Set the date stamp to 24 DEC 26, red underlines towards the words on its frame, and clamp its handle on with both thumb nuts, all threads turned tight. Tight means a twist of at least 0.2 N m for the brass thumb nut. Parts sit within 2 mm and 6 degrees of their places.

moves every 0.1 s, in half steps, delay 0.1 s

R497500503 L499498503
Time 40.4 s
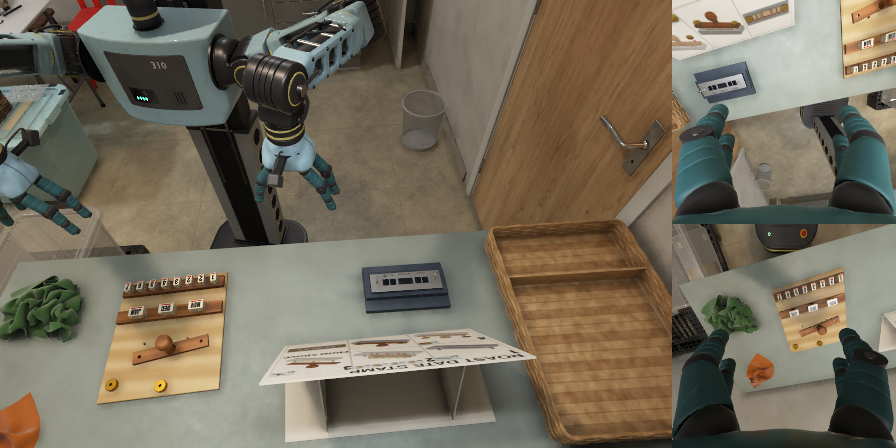C552 R364627355500600500599500483112t519434631i519566631m481566631r481434631e318585415 L476629366500600500401500516112t519566631i519434631m481434631r481566631e505586436

B501502503
B503508510
B505517519
B507526529
R511498500 L509504500 B510534539
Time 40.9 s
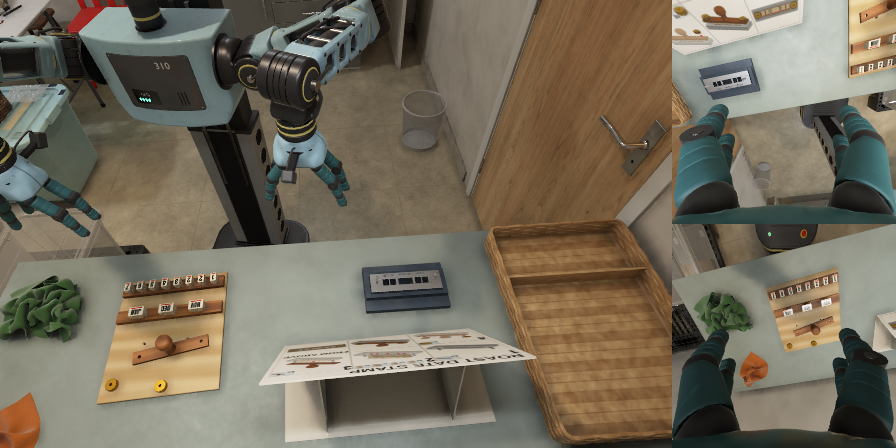C552 R375628351500600500599500488112t519434631i519566631m481566631r481434631e327585409 L486628368501600500401501512112t519566631i519434631m481434631r481566631e512586439

B512541548
B513547556
B514553562
B516557567
B516561570
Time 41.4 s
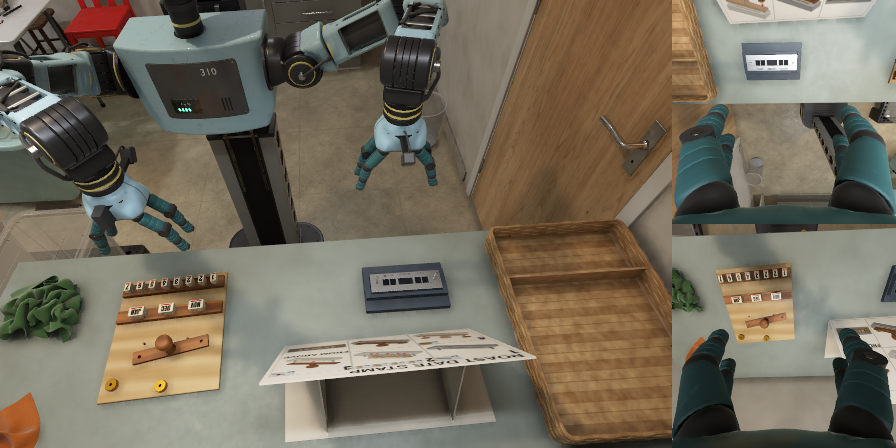C552 R426627341500600500600500508112t519434631i519566631m481566631r481434631e367585388 L531629379500600500400500491112t519566631i519434631m481434631r481566631e542586455

B516563573
B516564574
B517563574
B516562572
B515559568
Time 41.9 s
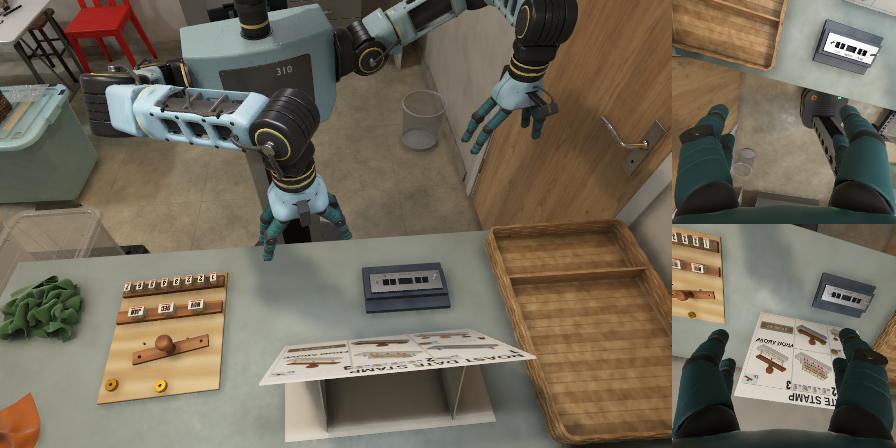C552 R494627344499600500594500534112t519434631i519566631m481566631r481434631e424585373 L585629408500600500406500466112t519566631i519434631m481434631r481566631e576586483

B514554563
B514549557
B512543550
B510535541
B508527532
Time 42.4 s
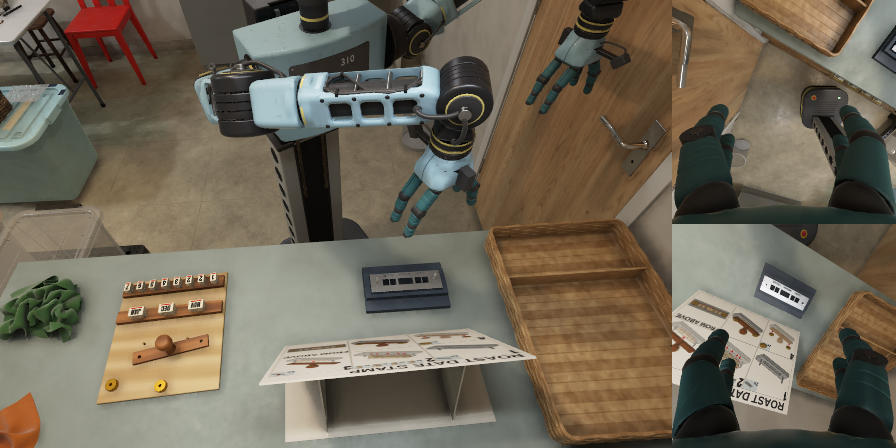C552 R542627357499600500586501552112t519434631i519566631m481566631r481434631e467585372 L619629438499600500415500448112t519566631i519434631m481434631r481566631e595586510

B506519523
B504511513
hold
hold
hold
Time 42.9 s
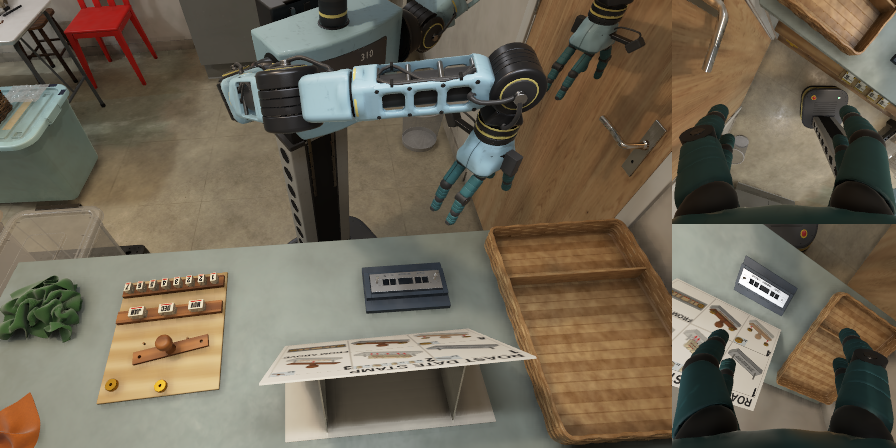C552 R552627361500600500583500555112t519434631i519566631m481566631r481434631e477585373 L626629445500600500417500444112t519566631i519434631m481434631r481566631e599586516

hold
hold
hold
hold
hold
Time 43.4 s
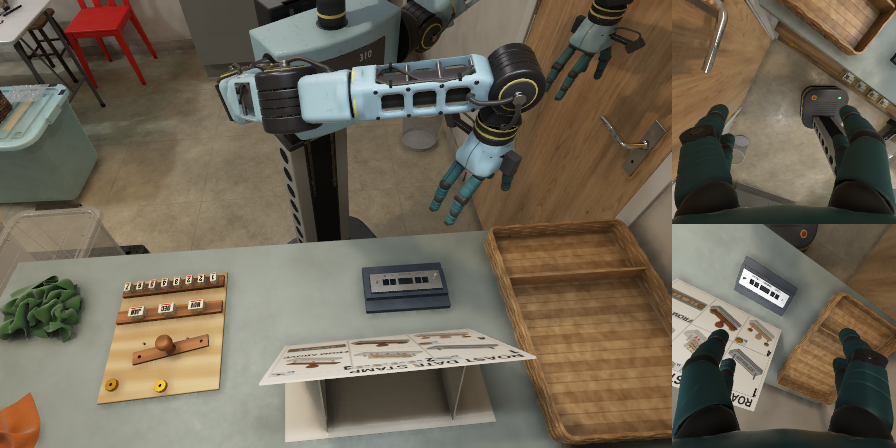C552 R552627361499600500583500555112t519434631i519566631m481566631r481434631e477585373 L626629445500600500417500444112t519566631i519434631m481434631r481566631e599586516

hold
hold
hold
hold
R498500501
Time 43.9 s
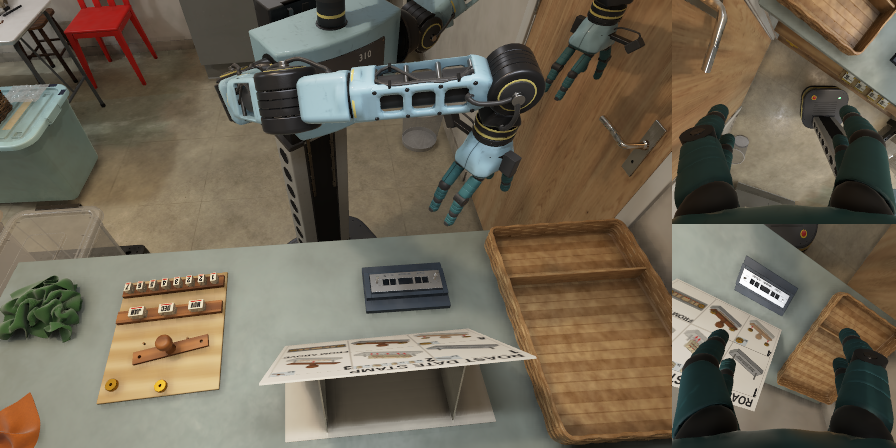C552 R552627361500600500583500555112t519434631i519566631m481566631r481434631e477585373 L626629445500600500417500444112t519566631i519434631m481434631r481566631e599586516

R501506502501500497500
R509516505503502492500
R519528509509504485500
R532540514513506479500e499538478
R546552519519510472500e499554472
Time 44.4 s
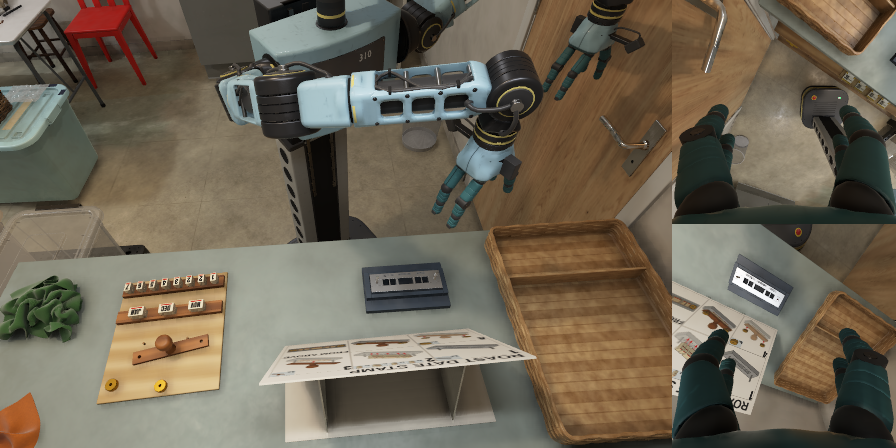C552 R555631362505600503584494554112t519434631i519566631m481566631r481434631e477587372 L626629445500600500417500444112t519566631i519434631m481434631r481566631e599586516

R557560525524514465500e496568467
R566564530530520459500e490580463
R572560534538524451500e482594460
R576554535543532444500e478606459
R579542531551540436500e468620462
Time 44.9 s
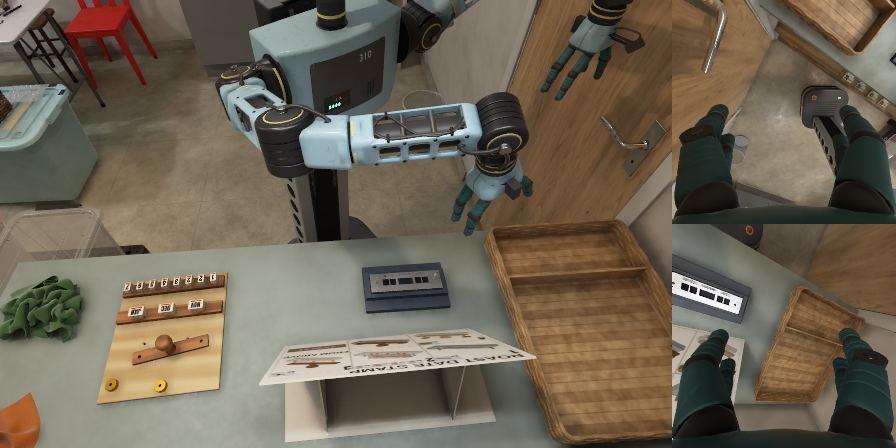C552 R569643368533592520584462539112t519434631i519566631m481566631r481434631e475602365 L626629445500600500417500444112t519566631i519434631m481434631r481566631e599586516

R576524515557548430500e457632466 Le501500497
R569504479557560421500e438640472
R548478414545572408500e418636477
R508448333515580400500e391612480
R457412270471578397500
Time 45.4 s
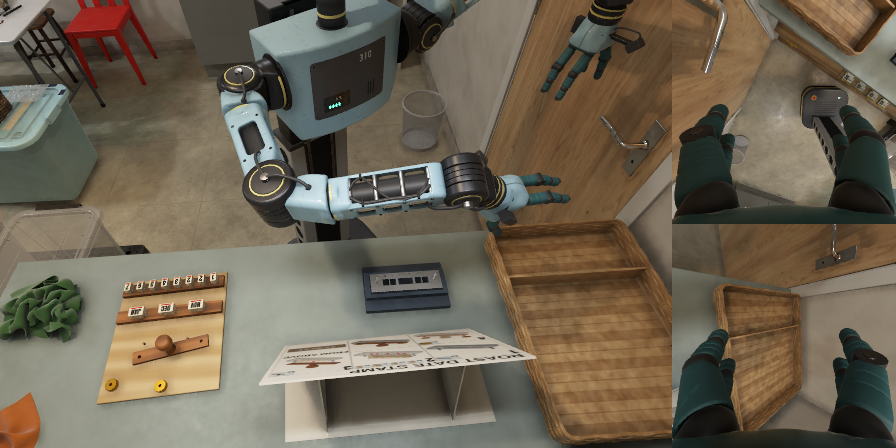C552 R583643360581554520557418491112t519434631i519566631m481566631r481434631e463626359 L626629445500600500417500444112t519566631i519434631m481434631r481566631e599586516

R408376252424568405500e360530484
R371346277385552417500e360496489
R346328331359534432500e363474496
R335328397348516451500
R331350462342500468500e364456518
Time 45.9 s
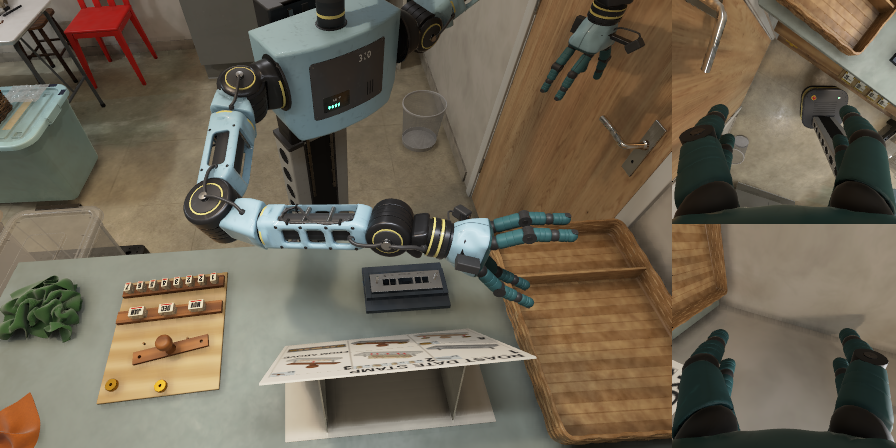C552 R561614319596497473510410543112t519434631i519566631m481566631r481434631e436627357 L626629445500600500417500444112t519566631i519434631m481434631r481566631e599586516

R333392516342484488500e365460530
R337452558347472510500e366464543
R339516581356462534500e371462554
R336580584368458557500e376466567
R326632571382458580500e382472575
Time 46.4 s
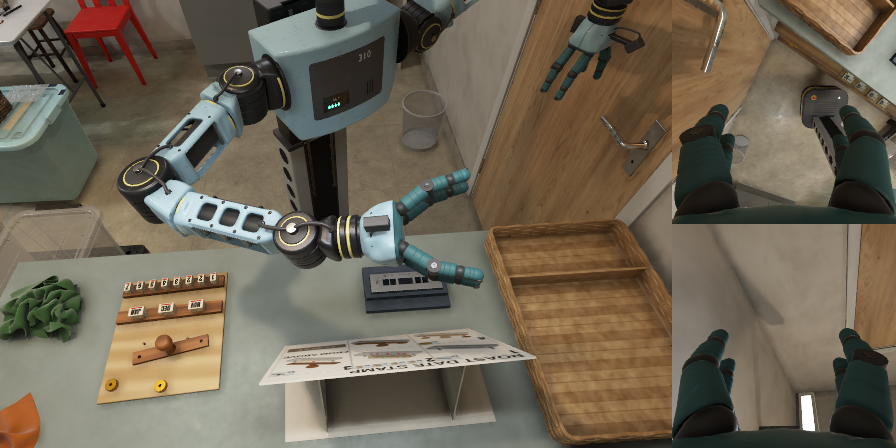C552 R530604328599488501498489599112t519434631i519566631m481566631r481434631e410619366 L625629445500600500417500444112t519566631i519434631m481434631r481566631e599586516

R307672549398464597500
R282696525415472611500
R255702504432482619500
R232694490448492625500
R214672485459502627500e434504594 Le499496498
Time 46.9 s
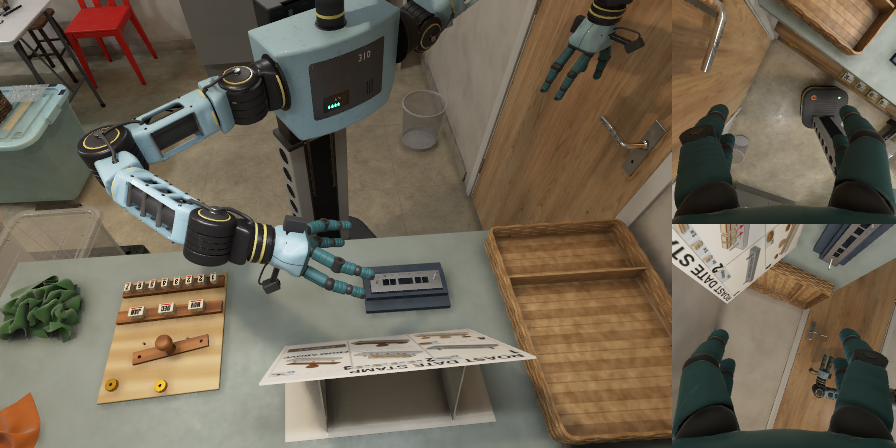C552 R489641334582557507470533589112t519434631i519566631m481566631r481434631e389616384 L625629445500600500417500444112t519566631i519434631m481434631r481566631e599586516

R204644487472512626500e444510592
R204612496480522620500e452518591 Le499496498
R212584510488530612500e463518586
R229556524493536604500e470522583
R253534538498540595500e476520576
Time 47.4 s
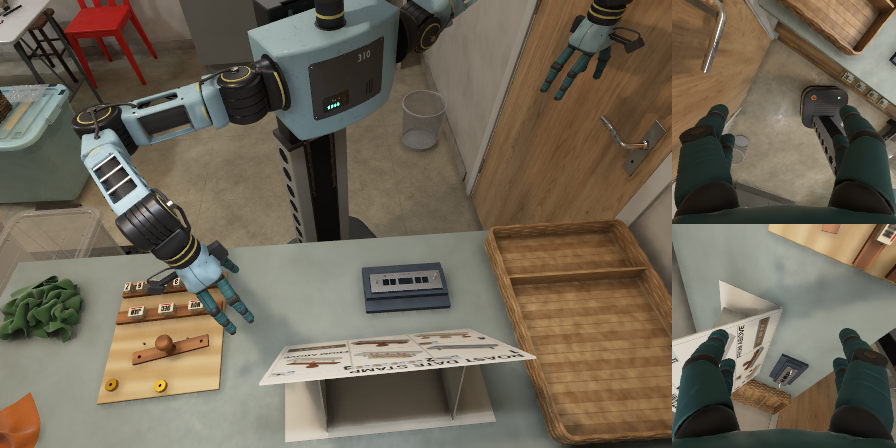C552 R432664333520597489461518590112t519434631i519566631m481566631r481434631e380619403 L625629445500600500417500444112t519566631i519434631m481434631r481566631e599586516

R281516547500540585500e482520569
R312504553501538574500e486518563
R342494553503536562500e490516552
R374492551503532551500e494516542
R402490545502526540500e496510532
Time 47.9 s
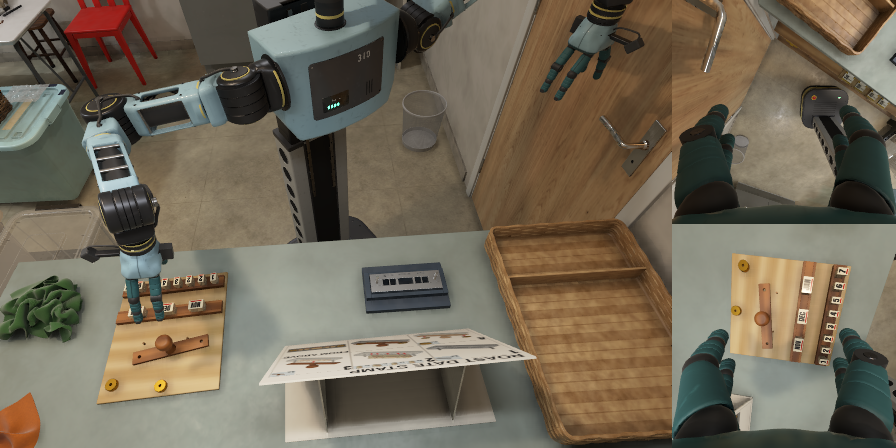C552 R395666342472595491480503598112t519434631i519566631m481566631r481434631e377623415 L625629445500600500417500444112t519566631i519434631m481434631r481566631e599586516

R430492535502520530500e498510525
R457494525502512519500
R478496514
hold
R495498504
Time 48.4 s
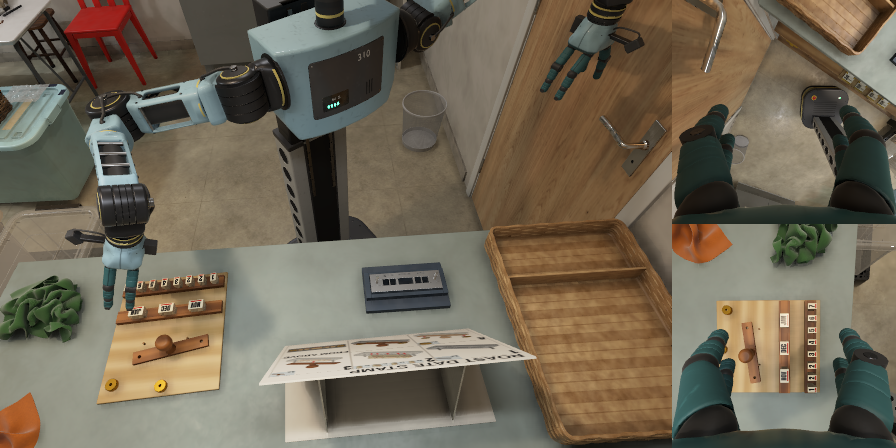C552 R386665347459591495488500599112t519434631i519566631m481566631r481434631e377624418 L625629445500600500417500444112t519566631i519434631m481434631r481566631e599585516

hold
R499498503501500502500
hold
Rt500507500i500493500m500493500r500507500
R498502501t500512500i500488500m500488500r500512500
R498504501t500511500i500489500m500489500r500512500e498488501
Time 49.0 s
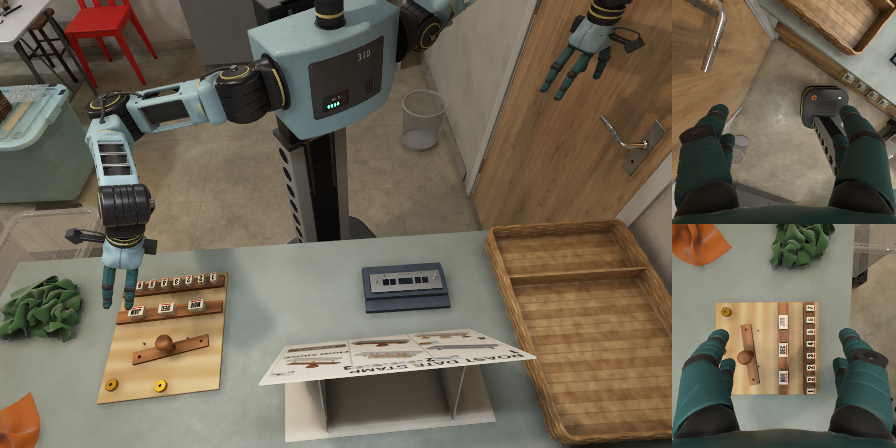C552 R385665347458591495489500599108t519438631i519562631m481562631r481438631e377623418 L625629445500600500417500444112t519566631i519434631m481434631r481566631e599585516

R498506501t500511500i500489500m500489500r500511500e498484501
R501510502t500511500i500489500m500489500r500511500e498480501
R501512502t500511500i500489500m500489500r500511500e499486503
R501518502t500511500i500489500m500489500r500511500e499486503
R499520503t500511500i500489500m500489500r500511500e500486500
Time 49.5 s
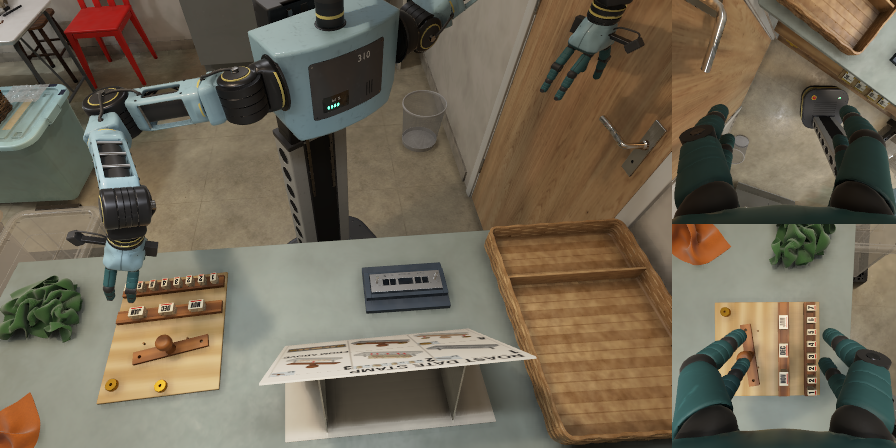C552 R385667347458591496489500599073t519456631i519545632m481545632r481455631e376621418 L625629445500600500417500444112t519566631i519434631m481434631r481566631e599585516

R499524503t500511500i500489500m500489500r500511500e500484500
R499528503t500511500i500489500m500489500r500511500e499484498
R501532502t500505500i500490500m500490500r500510500e501490497
R501536502t500505500i500495500m500495500r500505500e500498500
R501538502t500502499i500498499m500498499r500502499
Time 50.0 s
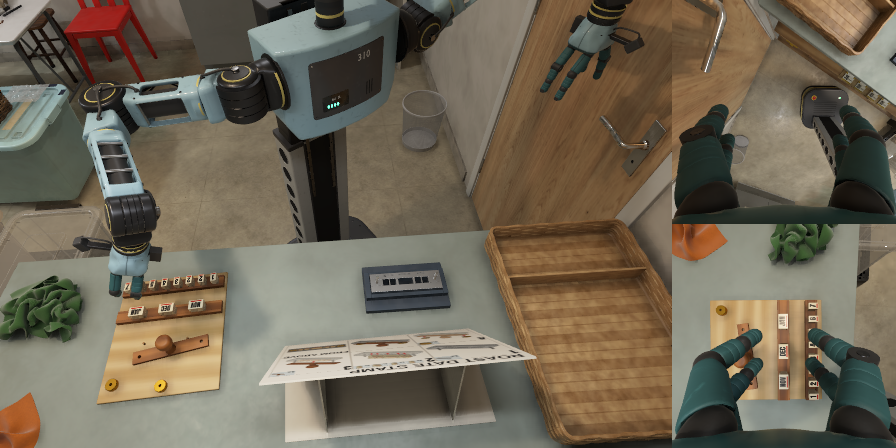C552 R385672347458590496489499599044t519470631i519530632m481530632r481470632e376618418 L625629445500600500417500444112t519566631i519434631m481434631r481566631e599586516

R500540500t500507498i500492498m500492498r500508498
R498542501t500501500i500498500m500498500r500502500
R499542503i500499500m500499500
R499542503
R499542503
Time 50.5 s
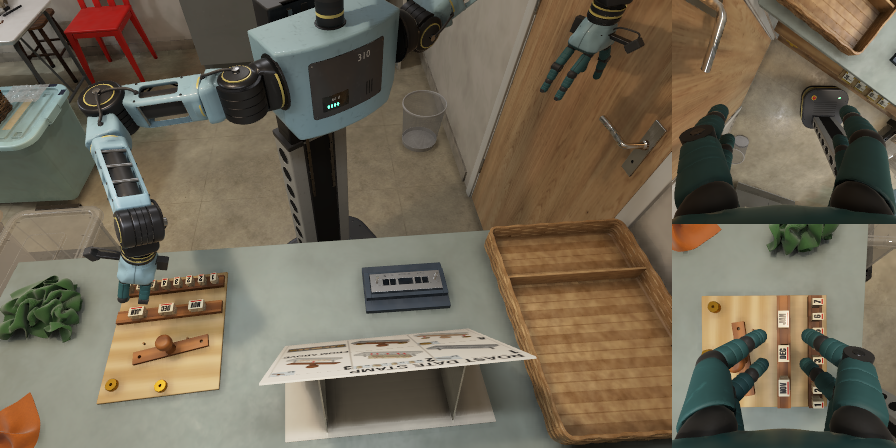C552 R385680347458591496489499599037t519474631i519526631m481526631r481473631e376618417 L625629445500600500417500444112t519566631i519434631m481434631r481566631e599586516

R501540502
R501538502
R501536502
R501532502e501506493
R499530503498502501500e501506493
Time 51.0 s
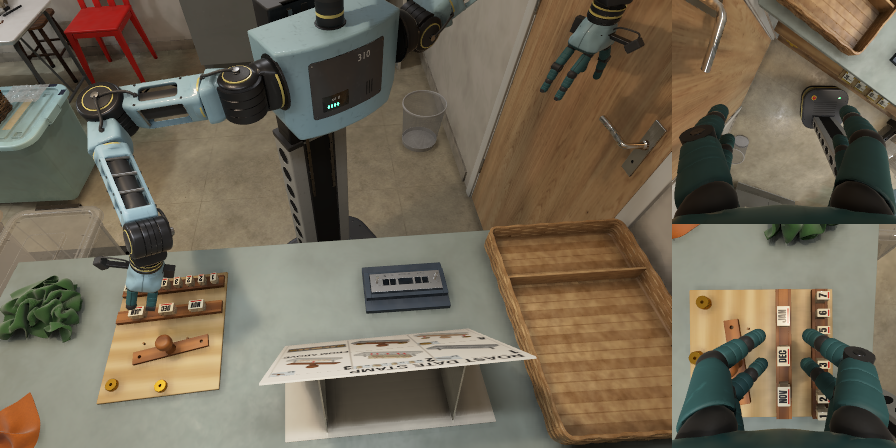C552 R386688347458591496489499599037t519473631i519527631m481527631r481473631e377618415 L625629445500600500417500444112t519566631i519434631m481434631r481566631e599586516

R498526501e501506493
R498522501e501502493
R501518502500500500500e501500493
R501514502e500500496
R501510502e501504497
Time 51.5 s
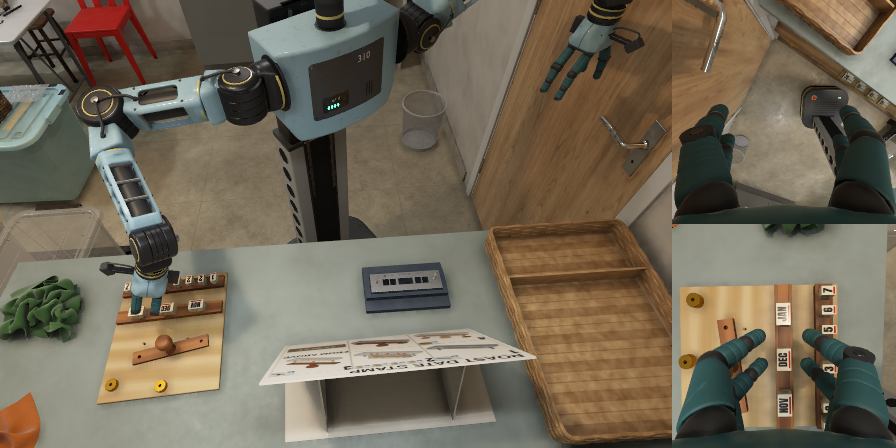C552 R386693346457590496489500599037t519473631i519527631m481527631r481473631e377618414 L625629445500600500417500444112t519566631i519434631m481434631r481566631e599586516

R499508503e501504497
hold
hold
hold
hold
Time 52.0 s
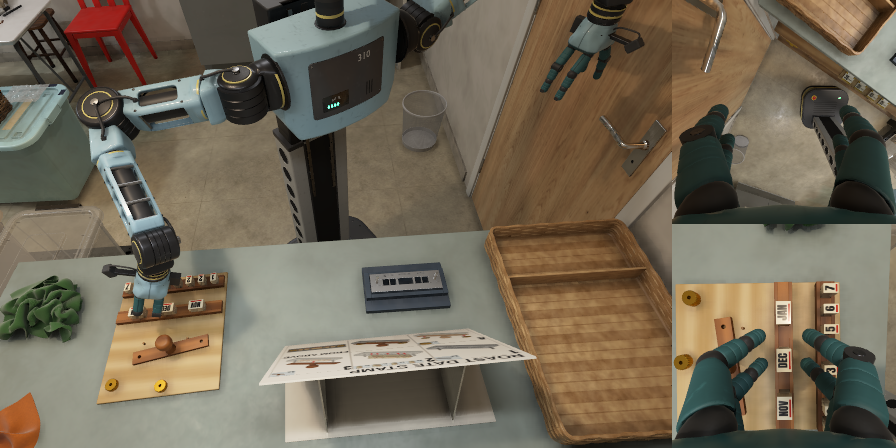C552 R386694347457590496489500599037t519473631i519527631m481527631r481473631e377619413 L625629445500600500417500444112t519566631i519434631m481434631r481566631e599586516

hold
hold
R499498503
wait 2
R499500503t500501500i500499500m500499500r500502500
R499506503t500503499i500496499m500496499r500505499
R499516503t500507498i500491498m500491498r500510497
R501530502t500501500i500499500m500499500r500500499
R501542502t500498501i500502501m500502501r500497501
R501542502
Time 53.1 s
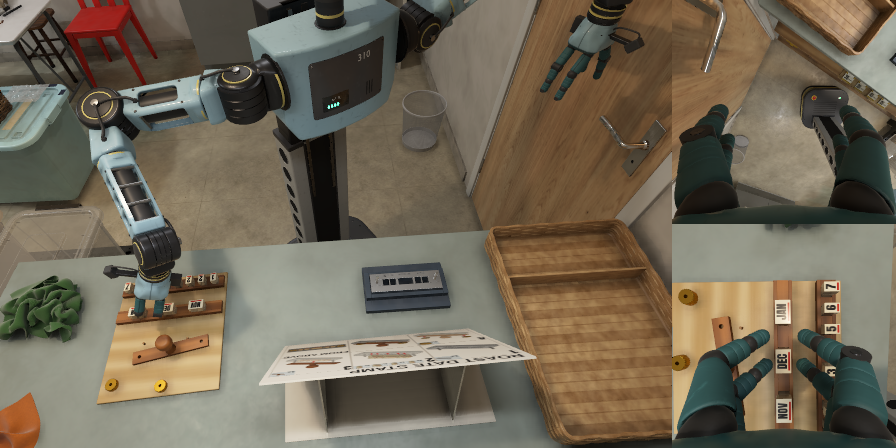C552 R386697347457590496489500599029t519477630i519522630m481522630r481478630e377619412 L625629445500600500417500444112t519566631i519434631m481434631r481566631e599586516

R501536502
R499522503r500499500
hold
hold
Rt500505500i500495500m500495500r500505500
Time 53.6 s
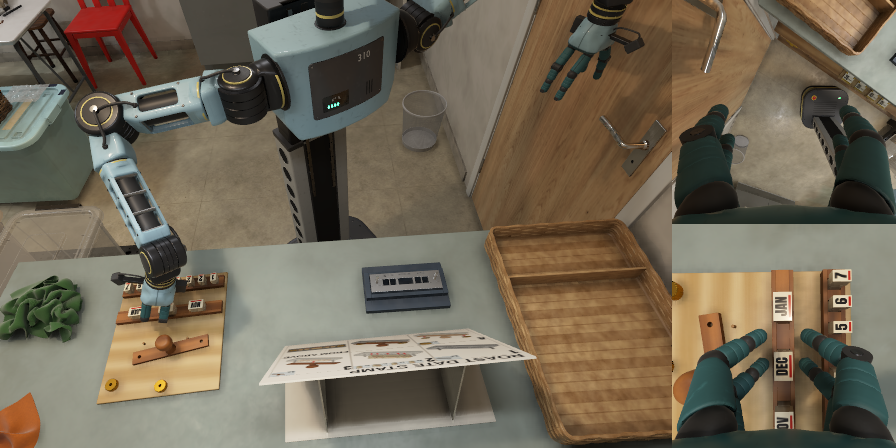C552 R386703347457590496489500599034t519475631i519525631m481525631r481475631e378619410 L625629445500600500417500444112t519566631i519434631m481434631r481566631e599586516

R501500502
Rt500506500i500495500m500495500r500505500
Rt500506500i500495500m500495500r500505500
Ri500495500m500495500r500505500
Rt500503499i500496499m500496499r500504499
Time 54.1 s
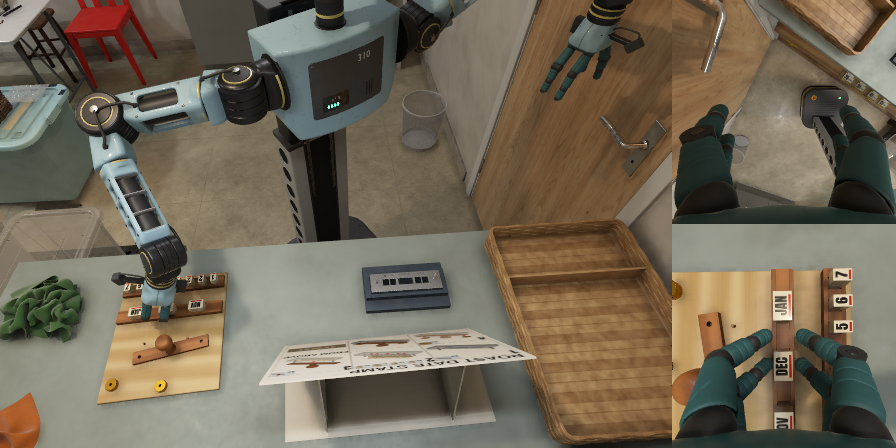C552 R386703347457590496489500599020t519483631i519519631m481519631r481481631e378619410 L625629445500600500417500444112t519566631i519434631m481434631r481566631e599586516

Rt500508497i500488496m500488496r500512496
Rt500512495i500482492m500481492r500519492
Rt500509496i500486494m500483493r500517493
Rt500494502i500507503m500499500r500501500
Rm500499501r500501501
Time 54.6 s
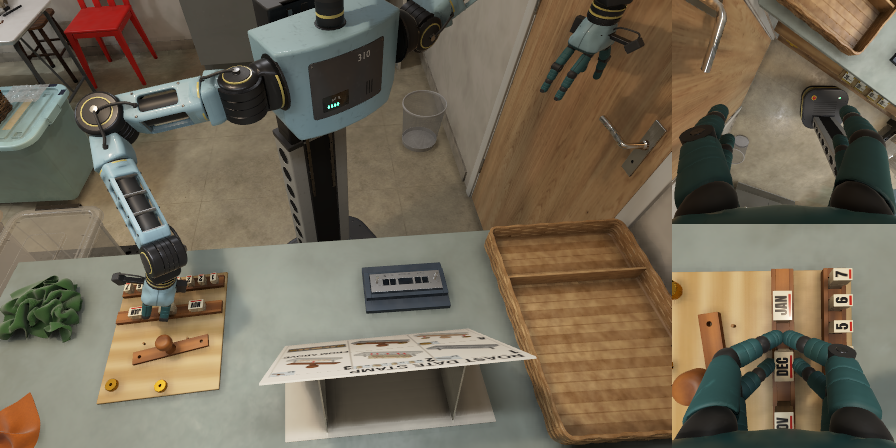C552 R386703347457590496489500599000t519492628i519505626m481516631r481483631e378619410 L625629445500600500417500444112t519566631i519434631m481434631r481566631e599586516

Rt500493503r500502501
hold
Rr500504500
Rm500497499r500504499
R499498503m500496499r500505498
R499486503
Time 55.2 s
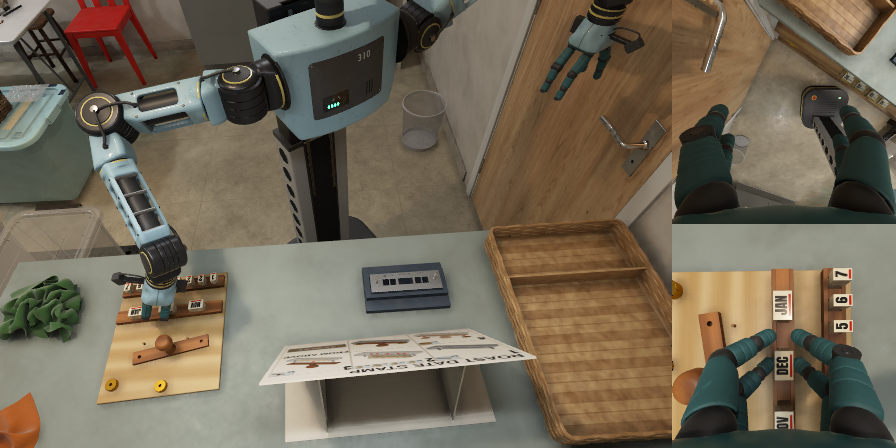C552 R386703347457590496489500599015t519484631i519515631m481517632r481483632e378619410 L625629445500600500417500444112t519566631i519434631m481434631r481566631e599586516

R499468503r500505498
R505438502m500495498r500505498e495500524
R514416503e494500527
R544410507m500494498r500506498e498504512
R576418510m500494498e503504488
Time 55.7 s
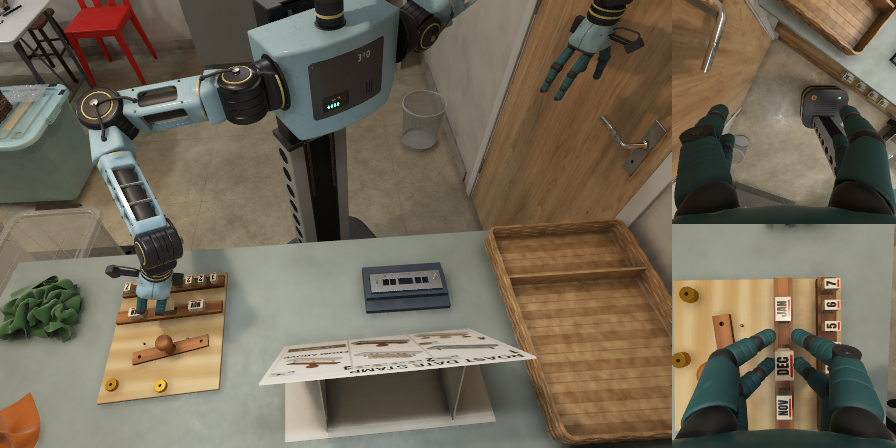C552 R388692347458590495489500599015t519484631i519515631m481517632r481483631e377619414 L625629445500600500417500444112t519566631i519434631m481434631r481566631e599586516

R609438514e507504462
R629458516e517504434
R638472516500502500500m500493497r500507498
R645480518
R646484520502502499500
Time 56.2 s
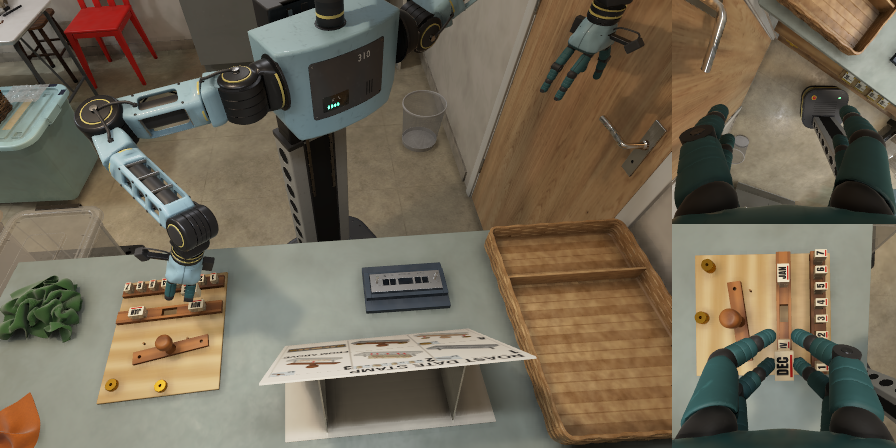C552 R409683349457590495489501599015t519484631i519515631m481517631r481483631e378619407 L625629445500600500417500444112t519566631i519434631m481434631r481566631e599586516

R646486520502502499500m500493497
R646488520m500492498r500508497
R648488519502502499500
R648490519r500509497
R648490521500502500500e609490385
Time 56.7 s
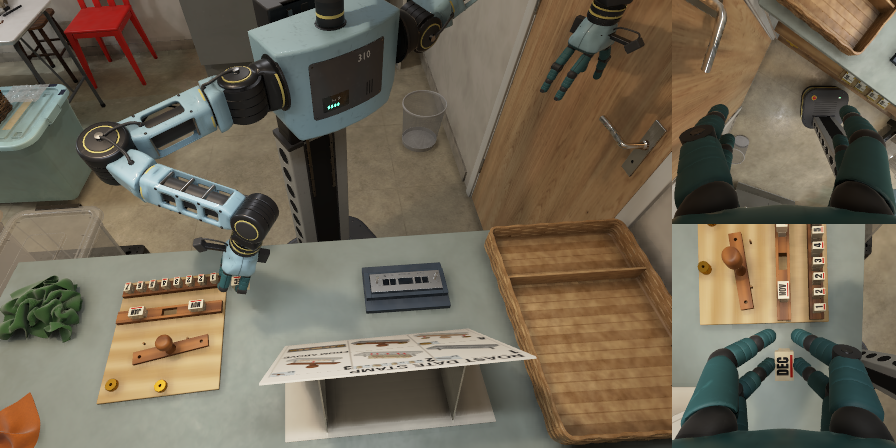C552 R440680352457590496491500600015t519484631i519515631m481517631r481483631e392618380 L625629445500600500417500444112t519566631i519434631m481434631r481566631e599586516

R648494521m500491497e620488394
R648496521499502498500e631488406
R647502521m500490497r500509497e635494420
R648506519501502497500e643498433
R646510520e646500445
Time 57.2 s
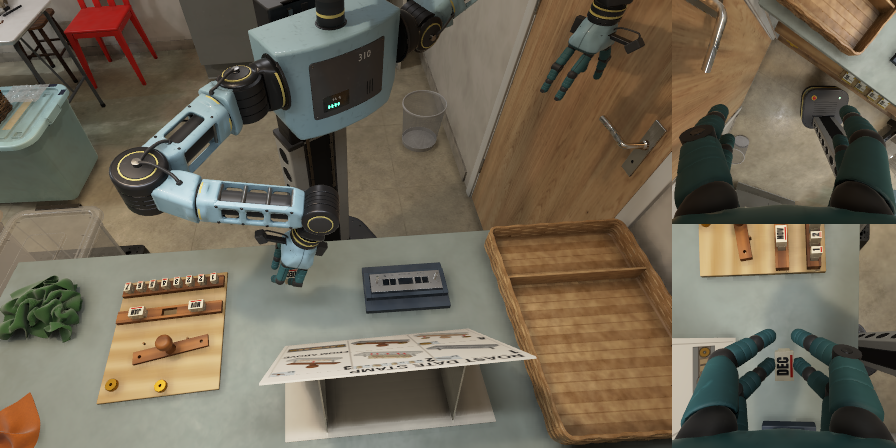C552 R469680355457590496492500600015t519484631i519515631m481517631r481483631e417617362 L626629445500600500417500444112t519566631i519434631m481434631r481566631e599586516

R648510519501502497500m500490497r500510497
R647512521499502498500e651498471
R648512521m500489497e653492486 Le499498498
R647512521499502498500e654496498
R646512520e649502512
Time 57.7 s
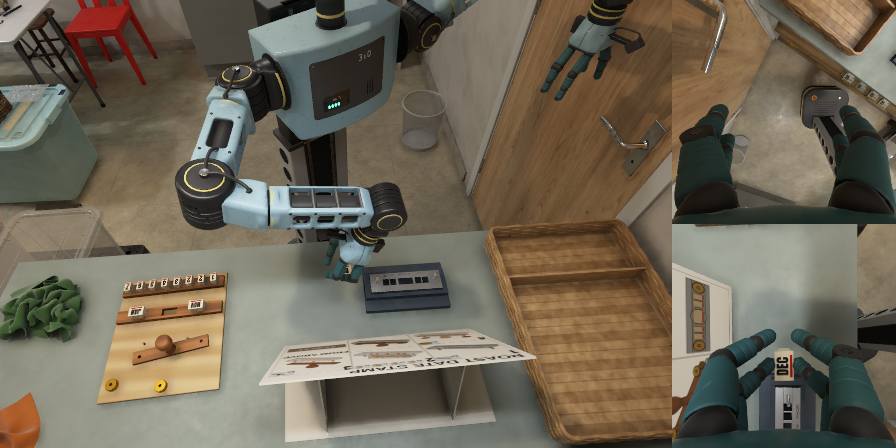C552 R497682358456590497493499600015t519484631i519515631m481517632r481483631e446616356 L626629445500600500417500444112t519566631i519434631m481434631r481566631e599586516

R646514520m500489496r500511496
R643520518498502496500
R625532518r500512496
R600544515
R564550512
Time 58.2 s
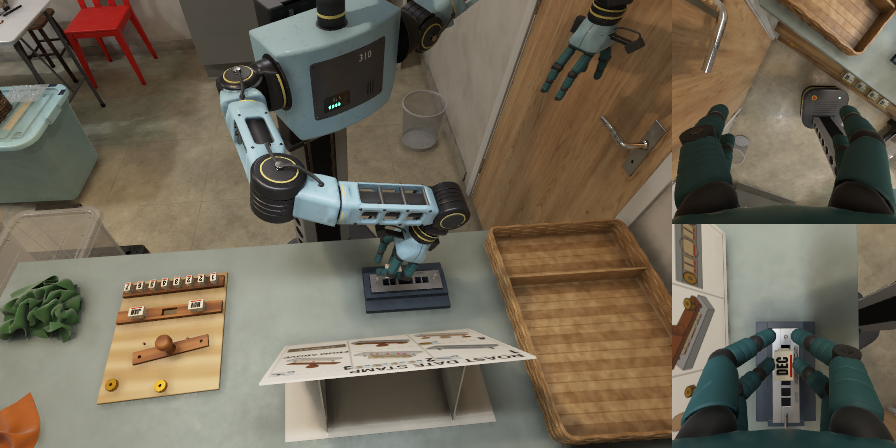C552 R523687361456590498494499600015t519484631i519515631m481516632r481483631e472620362 L626629445500600500417500444112t519566631i519434631m481434631r481566631e598586516

R533548505m500488495
R510534502r500513496
R503520501
R499508503r500513495
Rr500514495
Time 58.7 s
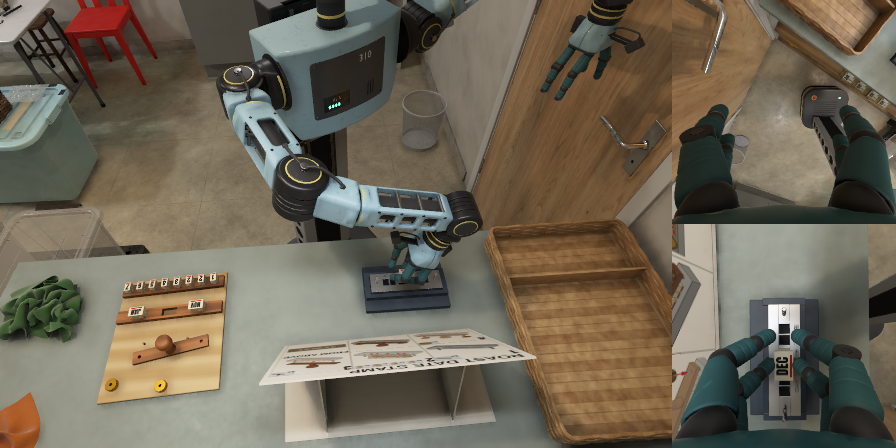C552 R528693362457590498494500600015t519484631i519515631m481516631r481483632e477623364 L626629445500600500417500444112t519566631i519434631m481434631r481566631e598586516

hold
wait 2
Rm500487495
R496498500r500514494
R495498498
Rr500515494
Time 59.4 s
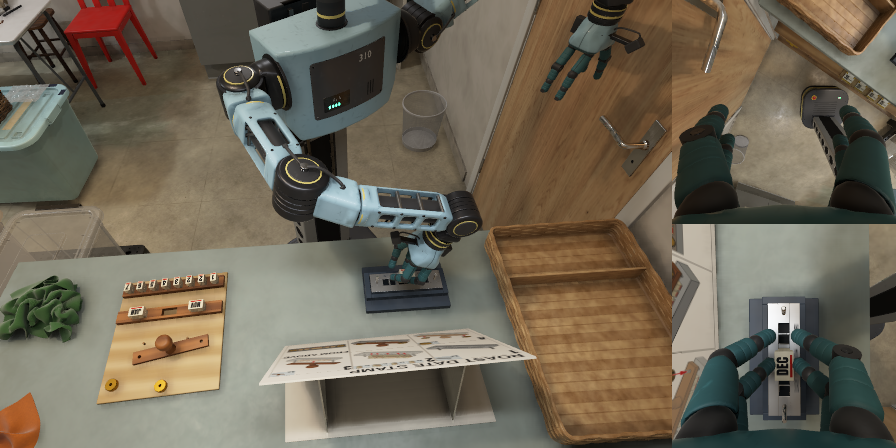C552 R528694362457590497494500600015t519484631i519515631m481517631r481484631e477623364 L626629445500600500417500444112t519566631i519434631m481434631r481566631e598586516

hold
hold
Rm500486494
R498502501
R499504503
R499506503m500485494r500515494
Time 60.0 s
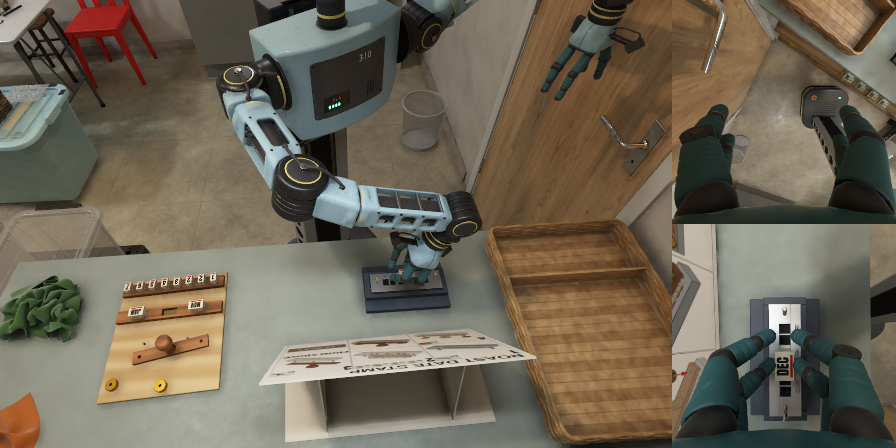C552 R528694362457590498494500600015t519484631i519515631m481517631r481484631e477623364 L626629445500600500417500444112t519566631i519434631m481434631r481566631e598586516

R499506503
R498508501
R496512502
R496514502
R496516502m500484494r500516494
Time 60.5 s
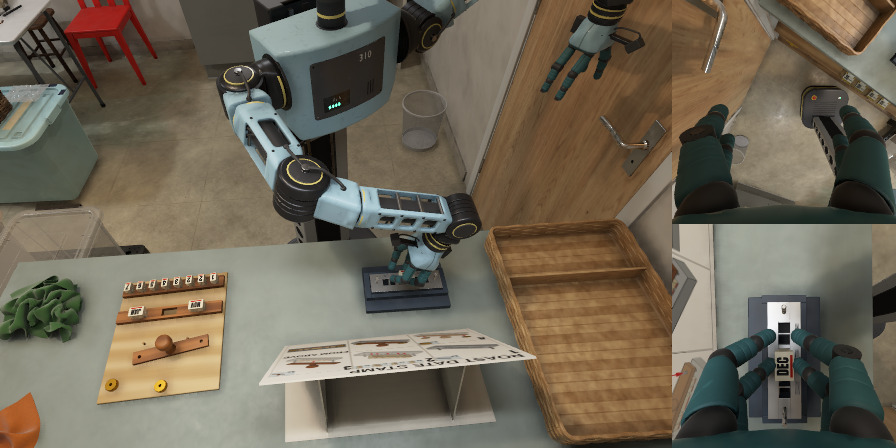C552 R528696362457590498494500600015t519484631i519515631m481517631r481484631e477624365 L626629445500600500417500444112t519566631i519434631m481434631r481566631e598586516

R498514501
R497514499
R496514500
R496514502
R496510502m500483494
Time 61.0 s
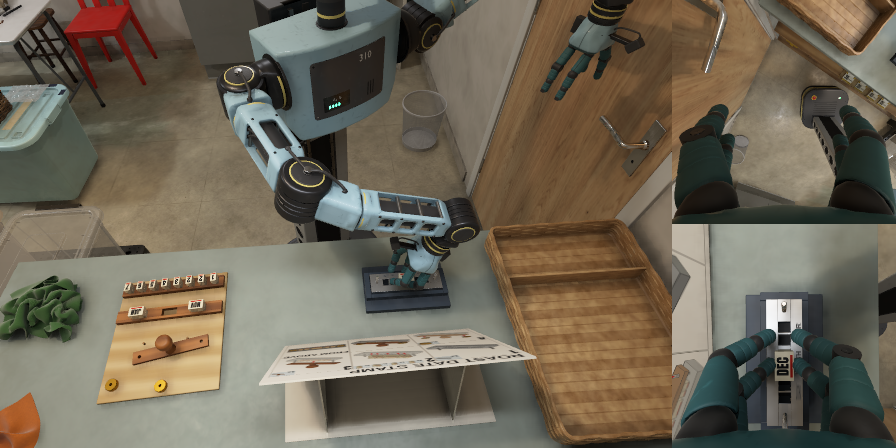C552 R528699362457590498494500600015t519484631i519515631m481517631r481484631e478626365 L626629445500600500417500444112t519566631i519434631m481434631r481566631e598586516

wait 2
Rr500517493
hold
Rm500483494
Rt500494500i500507500m500489495r500511494
Rt500488500i500513500m500497496r500503496
Rt500489500m500499496r500501496
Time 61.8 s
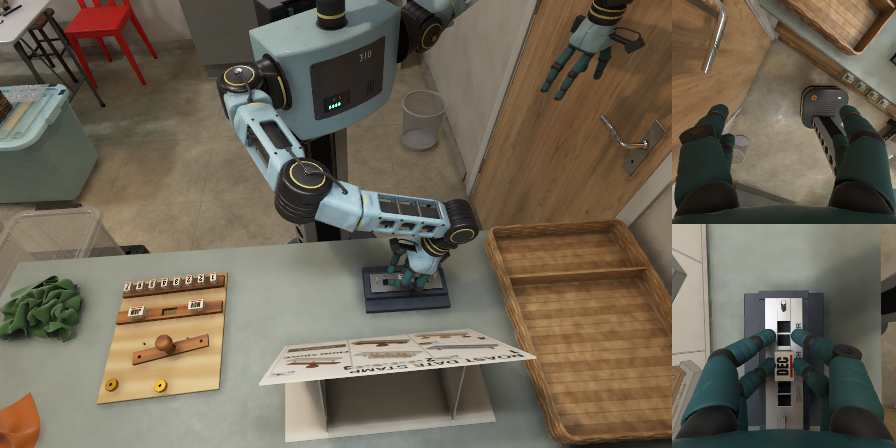C552 R528700362457590498494500600021t519481631i519518631m481517631r481483631e478626365 L626629445500600500417500444112t519566631i519434631m481434631r481566631e598586516

Rm500501497r500499497
Rm500502499r500498499
Rm500504500r500496500
Rm500505501r500494501
Rm500507502r500492502
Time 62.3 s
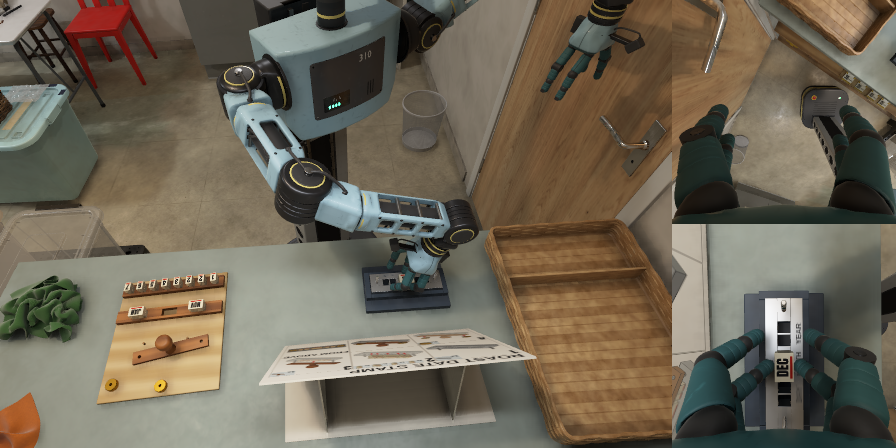C552 R528700362457590497494500600040t519472631i519528631m481519628r481481628e478626365 L626629445500600500417500444112t519566631i519434631m481434631r481566631e598586516

Rm500507502r500493502
Rm500505502r500495502
hold
Rr500499501
hold
R498498501t500501500i500499500m500499500r500501500
R498486501
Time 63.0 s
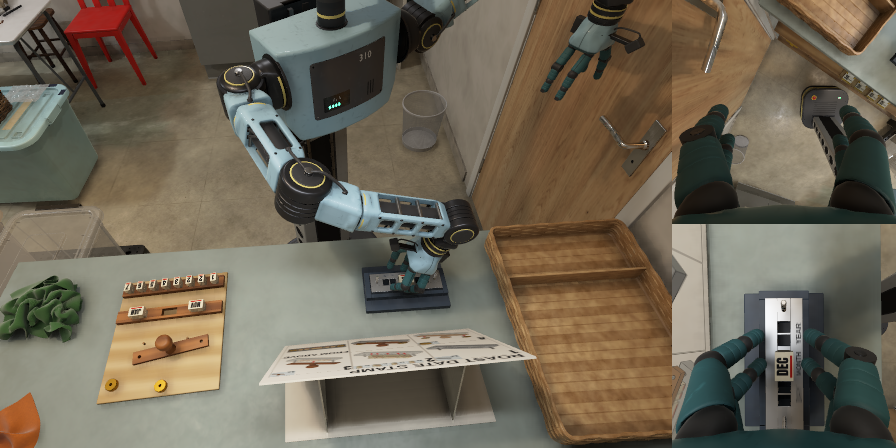C552 R528700362457590497494500600040t519472631i519528631m481528631r481472631e478626365 L626629445500600500417500444112t519566631i519434631m481434631r481566631e598586516

R494470501
R478448499
R453434497
R418436492
R389448490
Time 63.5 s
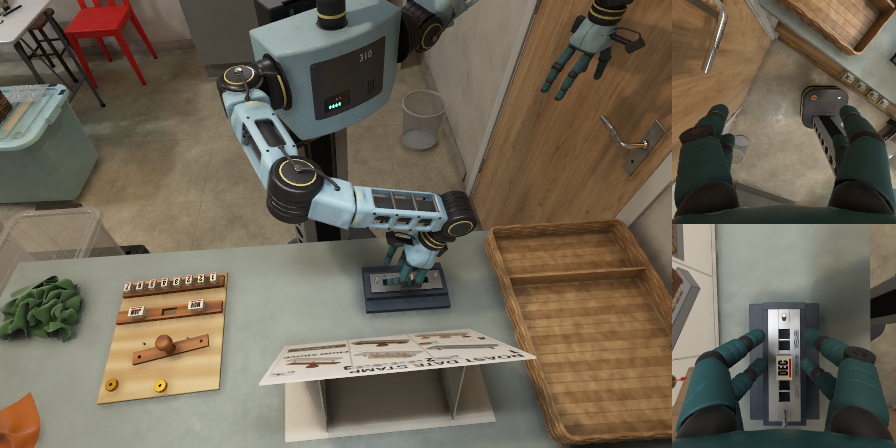C552 R523691362458591497494500600038t519473631i519527631m481527631r481472631e471621361 L626629445500600500417500444112t519566631i519434631m481434631r481566631e598586516

R365462486
R355474487
R350480487
R349484489
R348486487501498502500
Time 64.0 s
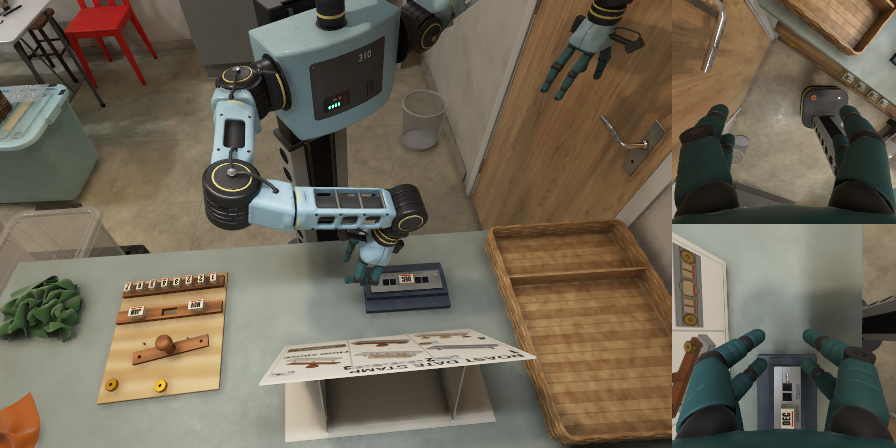C552 R496685359458591497494501600038t519473631i519527631m481527631r481472631e445617356 L626629445500600500417500444112t519566631i519434631m481434631r481566631e598586516

R349486489
R350486487
R351486488
R351488488
R350490491502498504500
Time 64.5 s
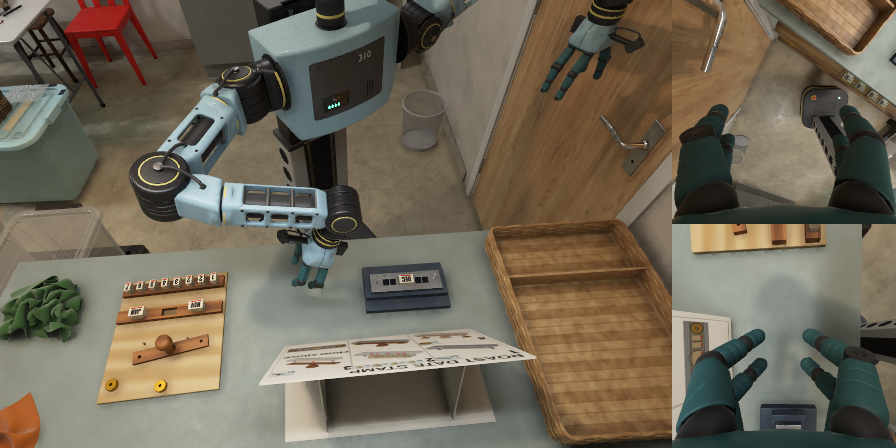C552 R468683356459591496493501600038t519473631i519527631m481527631r481472631e416616362 L625629445500600500417500444112t519566631i519434631m481434631r481566631e598586516

R349492494
R350496495
R350500500501498502500
R349502504
R350506511e403522638
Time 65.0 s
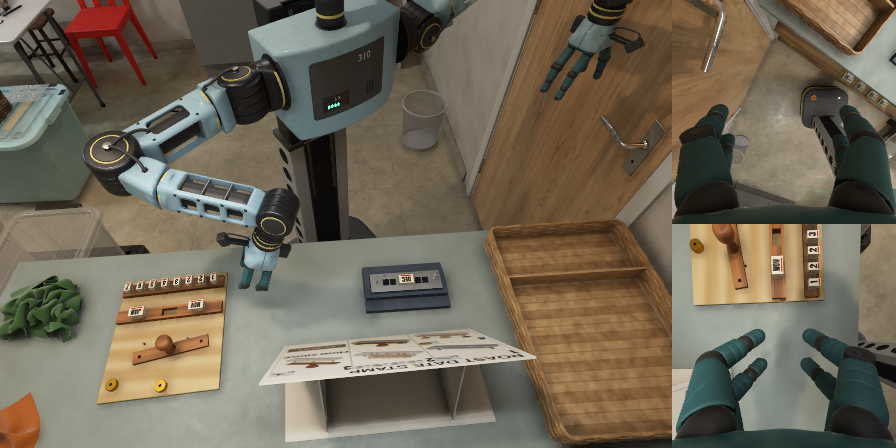C552 R442682355459591496492500600038t519473631i519527631m481527631r481472631e395618377 L625629445500600500417500444112t519566631i519434631m481434631r481566631e598586516

R349510513e419526644
R350512515501498502500
R350514515
R350514517
R350514515
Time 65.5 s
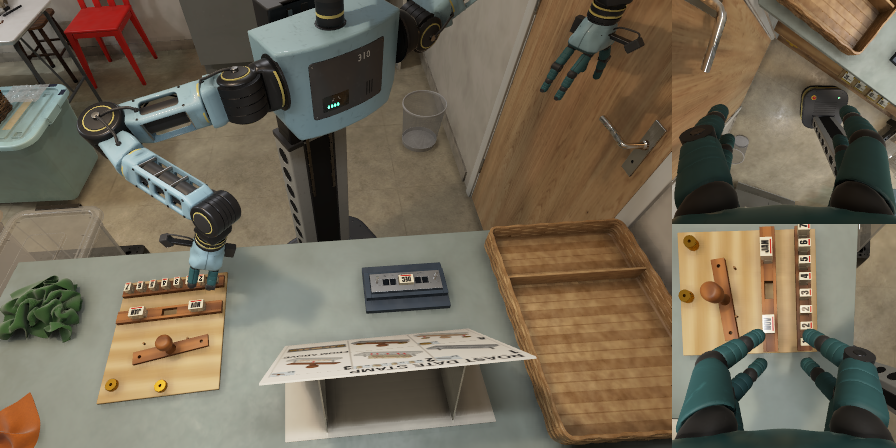C552 R411684357459591497491499600038t519473631i519527631m481527631r481472631e378622410 L625629445500600500417500444112t519566631i519434631m481434631r481566631e599585516

R350514515499498503500e487496621
R350514515
R349514518
R350518517e505492581
R360528515e505492561
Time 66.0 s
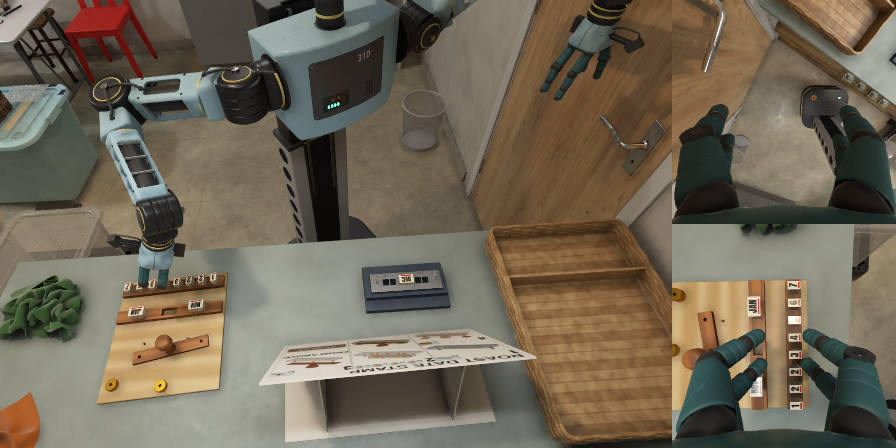C552 R382687360459591496490499599038t519473631i519527631m481527631r481472631e376620431 L625629445500600500417500444112t519566631i519434631m481434631r481566631e598585516

R375540513499498503500e505498541
R408546509e502490519
R442544508e499482498
R469532505e498478490
R486518504
